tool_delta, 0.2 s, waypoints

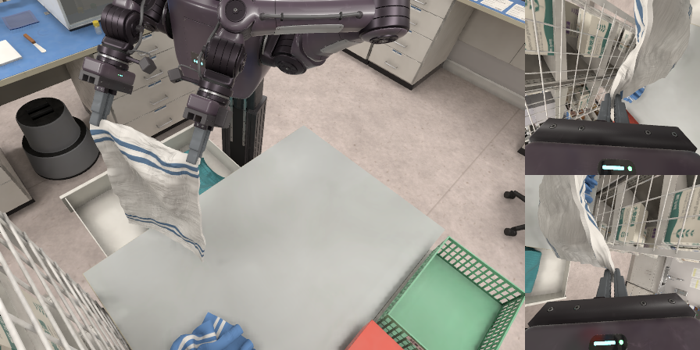R -321 526 537, -27 71 -65, -27 -71 -65, 5. L -103 527 444, -27 71 -65, 27 70 66, 5. Base. Camera 1816, 5 79 61, 100 -7 0

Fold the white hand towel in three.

R499501502500500500502 L501499501501500500501 B500500500
